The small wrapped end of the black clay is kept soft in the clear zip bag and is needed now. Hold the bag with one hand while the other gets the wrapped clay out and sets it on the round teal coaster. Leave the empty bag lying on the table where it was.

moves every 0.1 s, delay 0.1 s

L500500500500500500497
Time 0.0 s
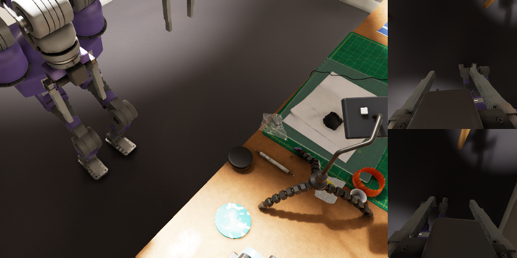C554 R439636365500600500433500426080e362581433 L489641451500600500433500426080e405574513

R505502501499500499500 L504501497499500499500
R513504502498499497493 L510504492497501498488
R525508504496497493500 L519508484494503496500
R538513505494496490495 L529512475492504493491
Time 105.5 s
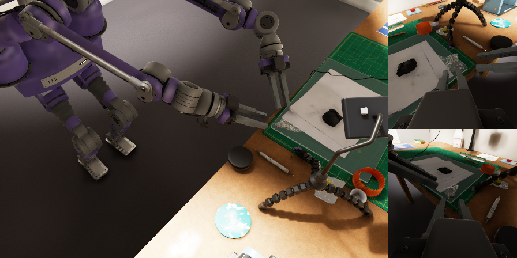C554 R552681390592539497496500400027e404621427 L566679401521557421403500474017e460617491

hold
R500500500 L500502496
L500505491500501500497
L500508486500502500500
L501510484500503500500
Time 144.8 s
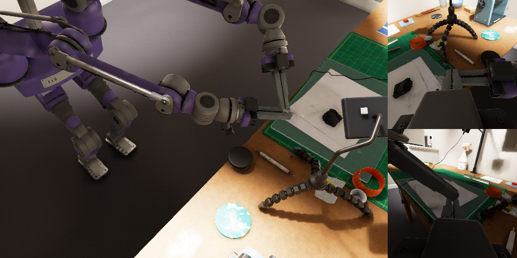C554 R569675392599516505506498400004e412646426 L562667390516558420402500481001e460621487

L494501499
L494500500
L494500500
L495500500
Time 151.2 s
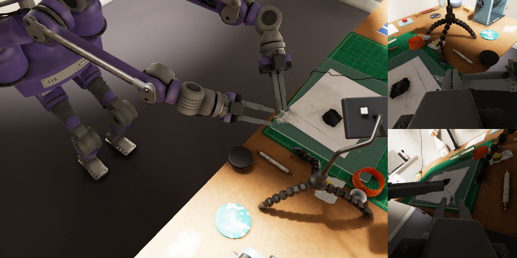C554 R556677391594533500479561423026e405623427 L561668390516558420402500481001e459619487

R510504501
R511504501
R512504500
R511505500
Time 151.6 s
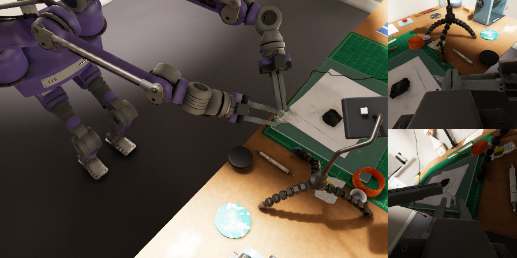C554 R561679391594534500476564427026e408629427 L561668390516558420402500481001e459619487

R508504500
R505502500
hold
hold
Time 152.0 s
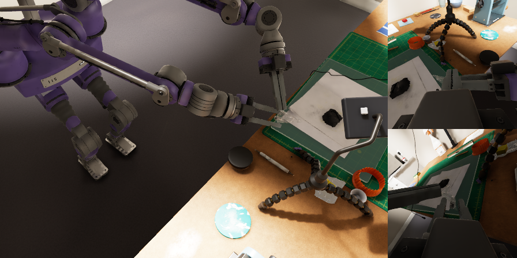C554 R564681391594534499476564427026e410635427 L561668390516558420402500481001e459619487

R500500500501500500497
hold
R500500500500500500500
R500500500500500500497
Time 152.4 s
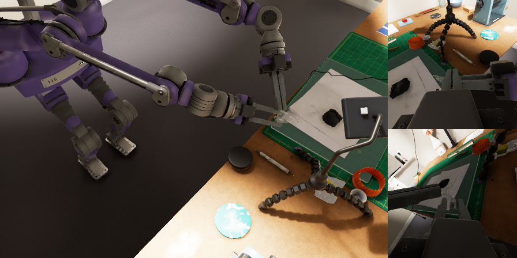C554 R564681391594534500476565427023e410636427 L561668390516558420402500481001e459619487

hold
R500500500500500500497
hold
R500500500500500500497
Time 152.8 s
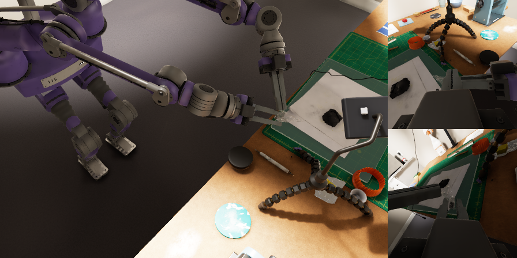C554 R564681391594534500476564427017e410636427 L561668390516558420402500481001e459619487

hold
R500500500500500500497
hold
R500500500500500500497
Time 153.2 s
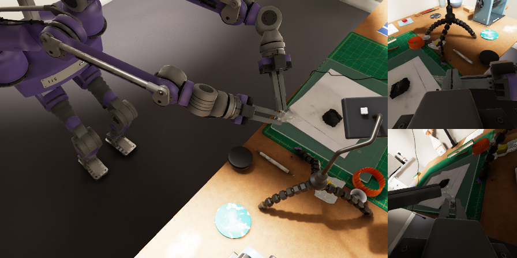C554 R564681391594534500476564427011e410636427 L561668390516558420402500481001e459619487

hold
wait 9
R500500500497499499500 L500501500
R500501500494498498500 L500502500
R499501499491497497500 L501504500499500501500
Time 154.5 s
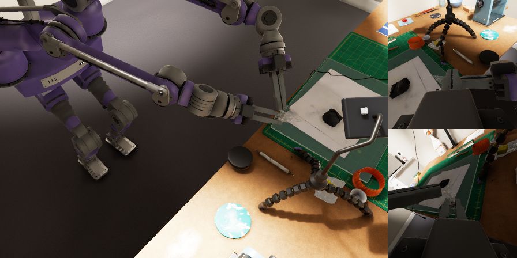C554 R564680392594534500477563426010e410636427 L561668390516558420402500481001e459619487

R499501500488496496500 L501505501499499502500
R499502500485495496500 L502506501499499502500
R499502500484495496500 L501506501499500502500
R499501500485495495500 L502507501499500502500
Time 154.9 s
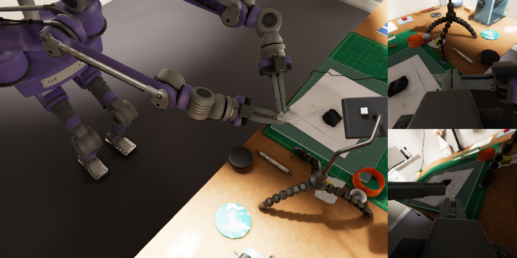C554 R563681392596528500485550415010e410635427 L561670390515557419402498480001e460620487

R499501500485494495500 L502507501499500502500
R499502500484494495500 L501507501499500502500
R499502501484494495500 L501507501499499502500
R499501501484495496500 L502507501499499502500
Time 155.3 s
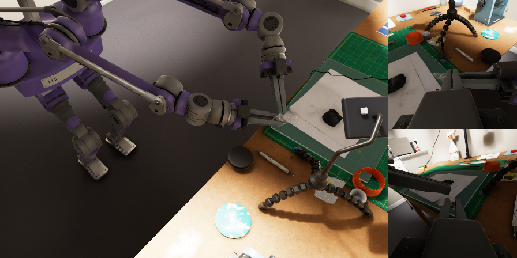C554 R563682391598521502495530405010e410637426 L562673391513556418402494480001e461623488

R499501501484495496500 L502506501499500502500
R499503501486495496500 L502506501499500502500
R499504500489496496500 L502507501499500502500
R499504500493497498500 L502507501499500502500
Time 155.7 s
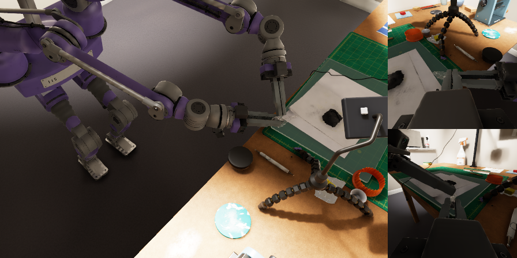C554 R563683392599516505504507400010e410639425 L563676391512555417403491479001e462625488

R500505500496499499500 L503507500499500502500
R500504500 L504507499499499502500
R500503500 L504507498499499502500
L502506499
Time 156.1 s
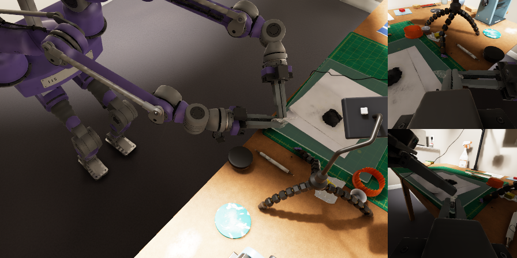C554 R562684392599514507507500400010e410641424 L563679391511554417403488479001e464629488

L502506499500500501500
L501506499
L500506499
L500505500
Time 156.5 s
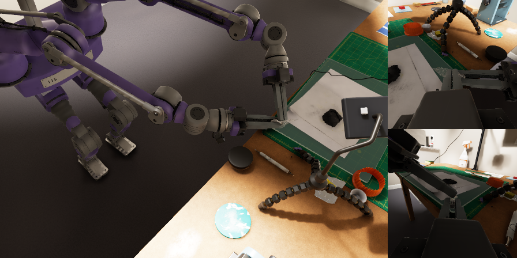C554 R562685392599514506506500400010e410641424 L565681391510554416403486479001e465632487

L500505499
R500499501500499500500
hold
hold
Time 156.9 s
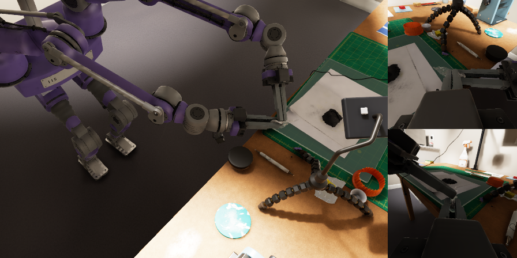C554 R562685392599514506507500400010e410641424 L565682391511553416403486479001e465632488

hold
hold
hold
R500499500 L499504498
R499499500
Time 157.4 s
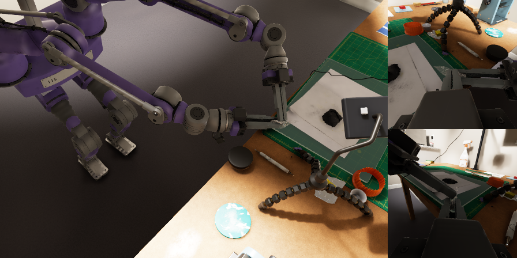C554 R562685392599514507507500400010e410641424 L565682391511553416403486479001e465632488

R496499500
R494499500
R494499500
R493499499500500500497
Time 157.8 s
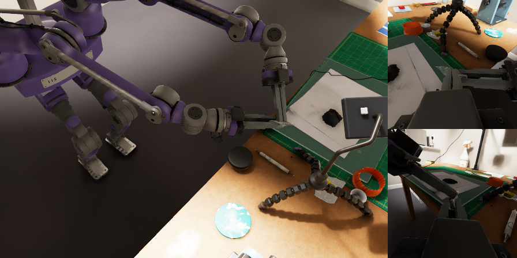C554 R560684392599514507507500400010e409639424 L564682391510553416403486479001e465632487

R493499499 L500503499
R493500499
R493499498
R492499498
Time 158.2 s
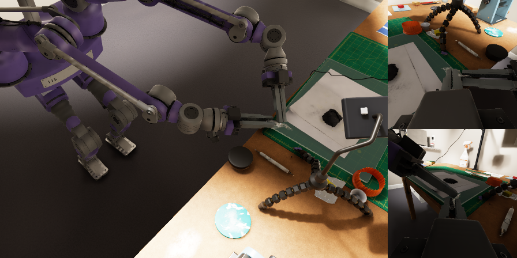C554 R558684392599514507507500400011e408635424 L564683390510554416403486479001e465632487

R492500498
R492500498
R492499498
R491499498
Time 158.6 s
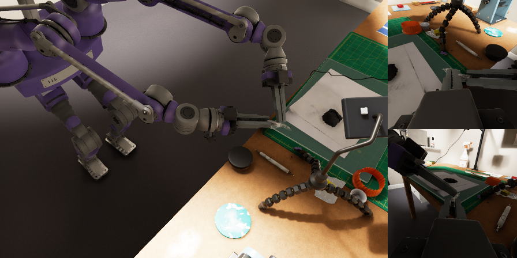C554 R555684392599514507507500400011e407632424 L564683390510554416403485479001e465632487

R492500498
R493500498
R494500499
R496500500500500500497
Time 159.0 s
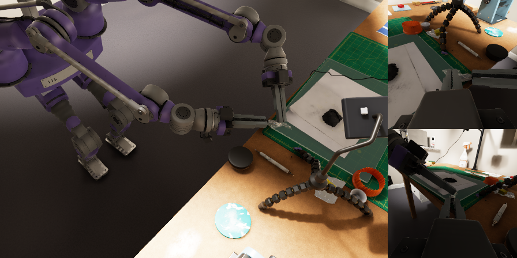C554 R552683391599514507507500400009e406629423 L564683391510554416403486479001e465632487

hold
R500500499
hold
R500500500500500500497
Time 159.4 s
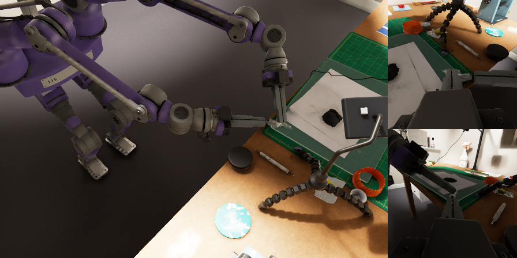C554 R551683391599514507507500400002e405628423 L564683391510554416403486479001e465632487

hold
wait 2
R500500500500500500528
hold
hold
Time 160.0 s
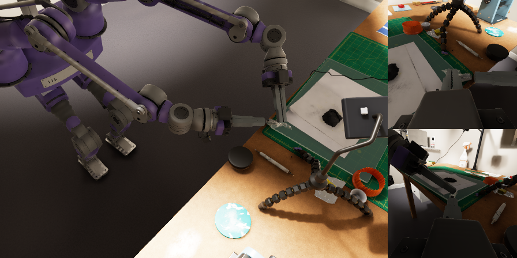C554 R551683391599514507507500400003e405628423 L564683391510554416403486479001e465632487

hold
hold
hold
R501499500500499503500
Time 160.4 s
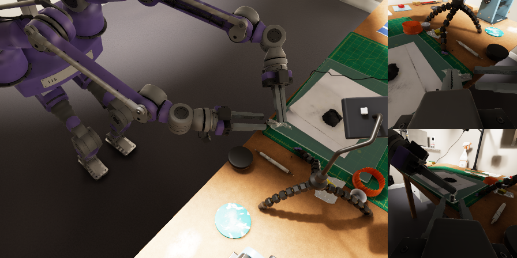C554 R551683391599514507507500400028e405628423 L564683391510554416403486479001e465632487

R502499501499498506500
R504499501499497508500 L500500500
R505499502500497508500
R507501501500499505500
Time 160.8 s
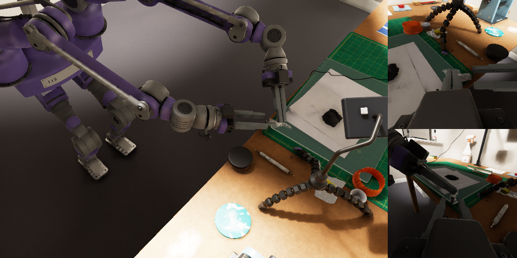C554 R553683392597523510511500401028e405627423 L564683391510554416403486479001e465632487

R508503501
R507503501
R505501501
hold
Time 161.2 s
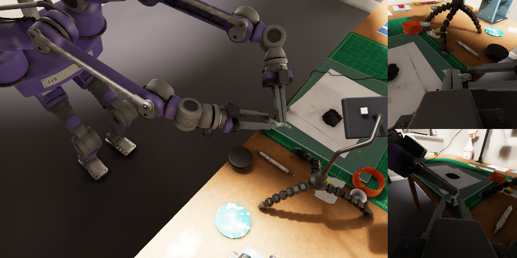C554 R556683392596526511511500401028e406630423 L564683391510554416403486479001e465632487

R501501500
R500501500500500500472
hold
hold
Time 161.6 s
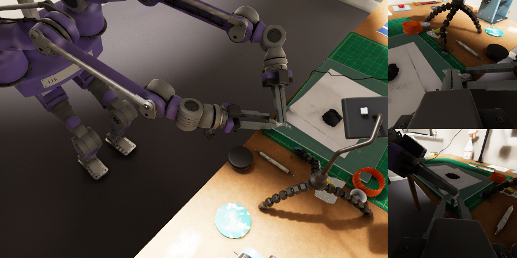C554 R556684392596526511511500401018e407631424 L564683391510554416403486479001e465632487

hold
hold
hold
hold
L500497500501501497500
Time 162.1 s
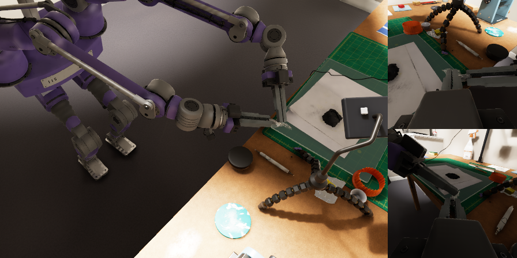C554 R556684392596526511511500401010e407631424 L564683391510554416403486479001e465632487

L499494500501501493514
L499491500502501491500
L499490500502501491500
L501492500501501494500
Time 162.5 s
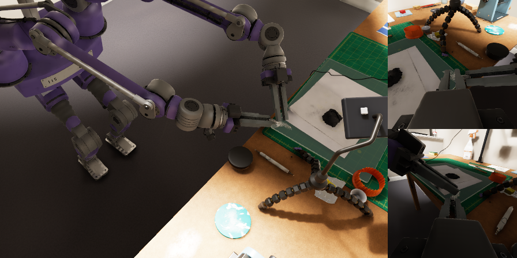C554 R556684392596526511511500401010e407631424 L564680391514554417402495480015e463628487

L501495499
L503494499
R499500500 L504492498
R497499500 L505493496
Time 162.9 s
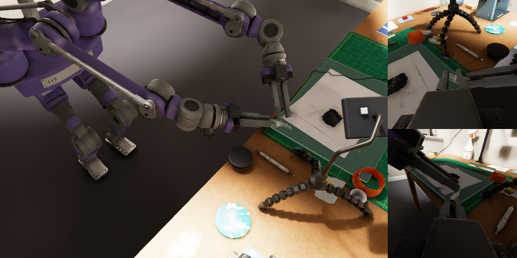C554 R556684392596526511511500401010e407631424 L565677390516554418402500481015e463626487

R495498500 L505495494
R494498499 L504499493
R493498499 L502503494
R494499500 L501503496
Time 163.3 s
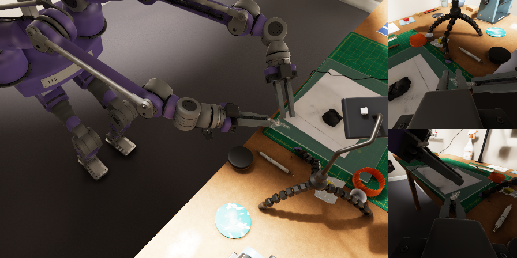C554 R554683392596526510511500401010e406628424 L567675388516554418402500481015e464631486

R496499500
hold
hold
hold
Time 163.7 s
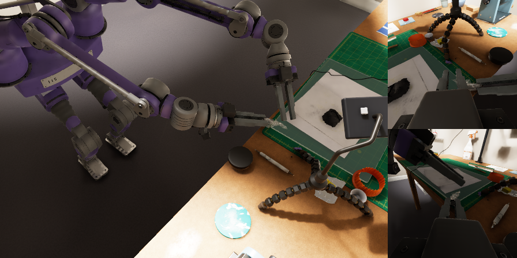C554 R552683392596526511511500401010e405626423 L567676387516554418402500481015e465633486

hold
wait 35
L500500500501497500513
L501500500502494501500
R499500500500500498500 L501500499503490502500
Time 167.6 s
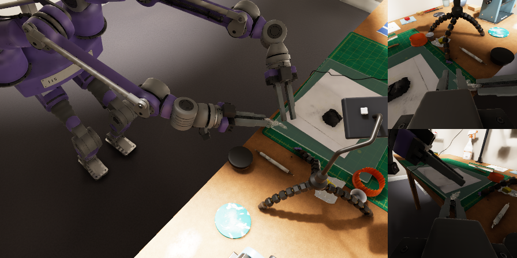C554 R552683392596526511511500401010e405626423 L567676387518555419402500478024e464632486

R500501500500500497500 L501500500504486502500
R501501500501500494500 L501499500504484503500
R502501500501500492500 L501499500504483503500
R502501499501500490500 L502500501505482503500
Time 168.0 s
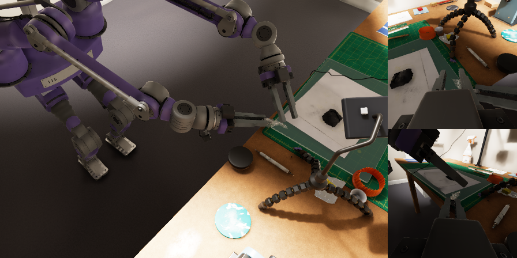C554 R552683392598519511511500401010e405628423 L568676387532560427409497458028e459622484

R502501500501500489500 L501500501505482503500
R501501500501500490500 L501499500505482503500
R501501500501500491500 L501499500505483503500
R501501500501500493500 L501499501504483503500
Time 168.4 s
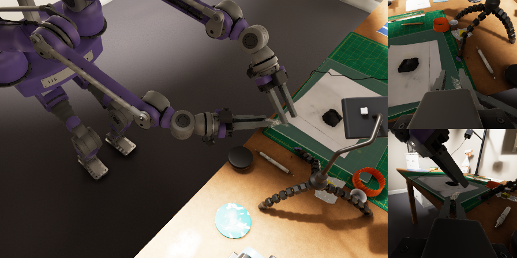C554 R553683392599504511511500401010e407633422 L568676387547567442423498436028e454617482

R501501500500500495500 L500500501504482503500
L501501501504483502500
L501502500504486502500
L502506501503490502500
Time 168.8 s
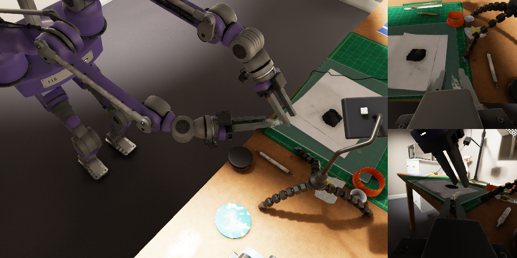C554 R553684392599498511511500401010e408637422 L568676388556572459441499419028e452618478

L503510500501493501500
L503513499500496500500
L503513498500498500500
L502510498500498500500
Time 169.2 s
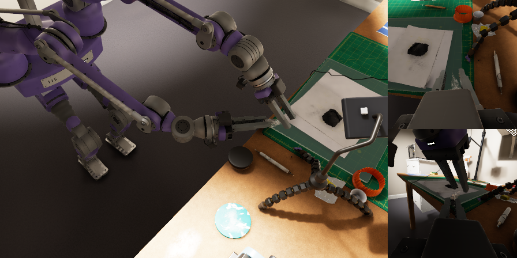C554 R553684392599498511511500401010e408637422 L569680387559573465449500414028e453623475

L501507499
hold
hold
L500500500
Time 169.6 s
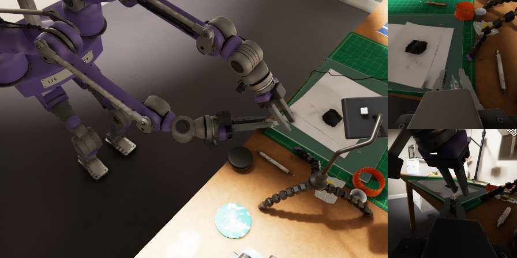C554 R553684392599498511511500401010e408637422 L570683387559573466450500413028e453625474

hold
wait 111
L500500500500500500472
hold
hold
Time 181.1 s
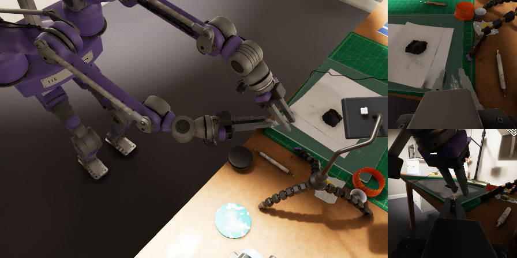C554 R553684392599498511511500401010e408637422 L570683387559573466450500413028e453625474

hold
hold
hold
hold
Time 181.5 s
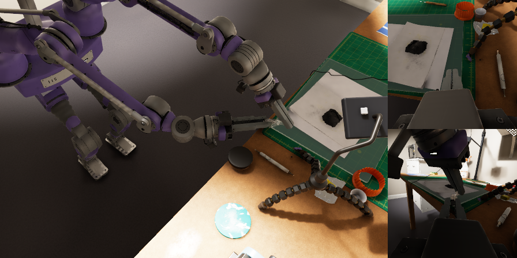C554 R554684392599498511511500401010e408637422 L570683387559573466450500413002e453625474

hold
L501498500500500499500
L501497500500501499500
L501494501499501498500
L501492502498501497500
L501490502498502497500
